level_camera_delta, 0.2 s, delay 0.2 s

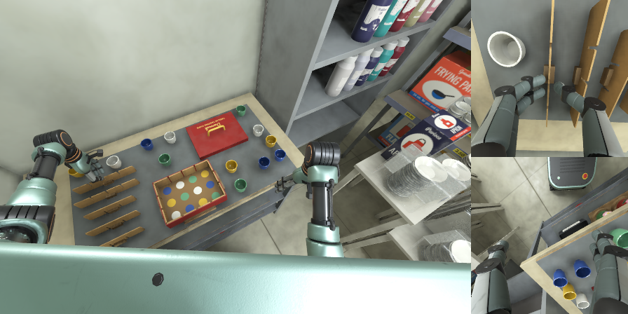R 231 667 272, 0 100 0, -100 0 4, 126, tips 0 -75 146, 12 74 147, -12 74 147. L -572 729 356, 1 100 0, 46 0 -89, 13, tips 0 15 145, 12 -14 147, -12 -14 147. Base. Camera 1676, 0 85 52, 100 0 0

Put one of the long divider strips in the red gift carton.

R500500500500500500500t500500500i500500500m500500500 L501524501501500501501t500500500i500499500m500499500 B500500500
